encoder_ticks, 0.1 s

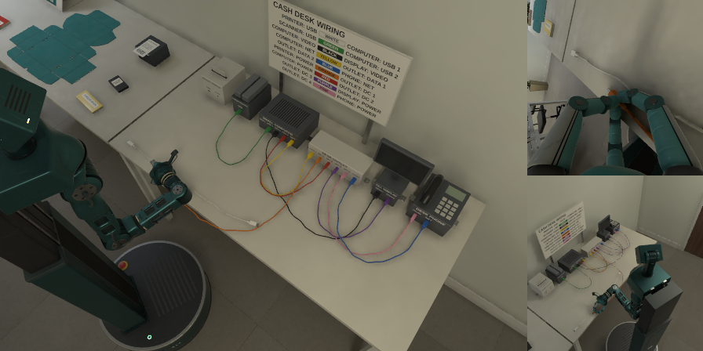R joints -5 -10 110 89 -95 100, 276 238 17, -13 73 -67, 12 -65 -75, 2, tips 0 -2 146, 11 6 152, -12 7 151. Torso joints 594. Base. Camera 274 -717 1292, 24 47 -85, 87 -49 -3
1986,1930,3304,3062,964,3183,2,0,-2,146,11,6,152,-12,7,151,594,0,0,2048

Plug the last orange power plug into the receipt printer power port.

1985,1930,3308,3060,963,3189,6,0,5,142,-13,-8,135,11,-6,135,594,0,0,2048
